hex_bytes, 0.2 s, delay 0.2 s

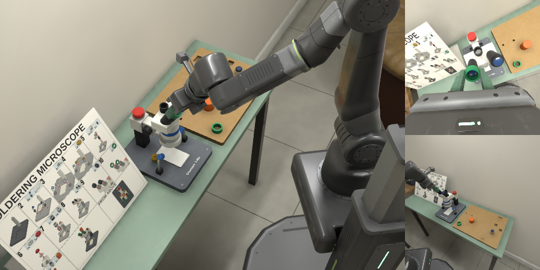R -78 965 888, -44 86 25, 72 17 68, 34. Base. Camera 1236, -1 77 64, 100 1 0

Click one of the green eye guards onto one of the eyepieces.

7F6800803800800800C6B800800800
